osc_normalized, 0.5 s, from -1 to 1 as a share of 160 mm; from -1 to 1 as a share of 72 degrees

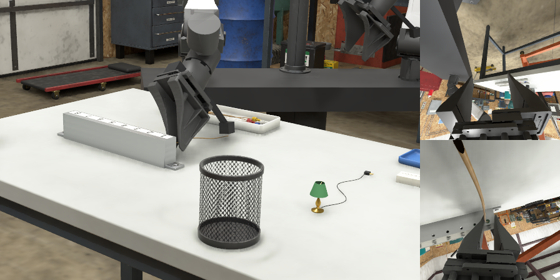R 719 -394 25, 72 -44 -53, 66 68 33, 20. L 269 68 109, 4 -62 -78, 97 21 -13, 75. Camera 1857 -494 389, -95 13 -30, 13 99 3

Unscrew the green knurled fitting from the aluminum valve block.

[-0.017, -0.017, 0.021, 0.214, -0.212, 0.000, 0.48, 0.000, 0.000, 0.000, 0.000, 0.000, 0.000, -1.00]
